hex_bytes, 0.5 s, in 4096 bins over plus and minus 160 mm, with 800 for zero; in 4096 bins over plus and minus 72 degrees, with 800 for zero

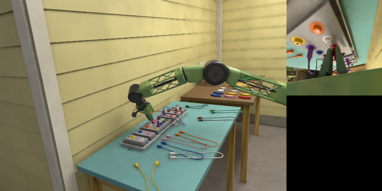R 13 521 1295, 35 88 32, -67 0 74, 11. Base. Camera 1400, -2 26 97, 100 8 0

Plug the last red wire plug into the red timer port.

83B7FA82B7FE80F800FFF800800800
